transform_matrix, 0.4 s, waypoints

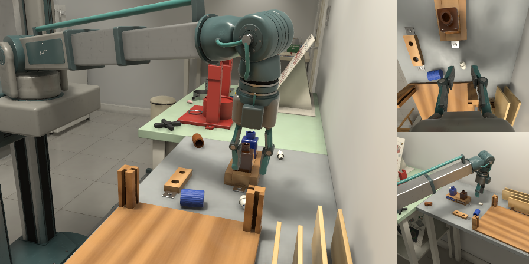R 776 -340 87, -2 15 -99, 100 -1 -2, 36. Camera 833 -937 345, -24 91 -33, 96 27 4
matrix: 0.016 1.000 -0.020 0.776 0.988 -0.012 0.152 -0.340 0.152 -0.022 -0.988 0.087; gripper: 0.036

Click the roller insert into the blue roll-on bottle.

matrix: -0.320 0.945 -0.074 0.782 0.921 0.328 0.210 -0.371 0.223 -0.001 -0.975 0.048
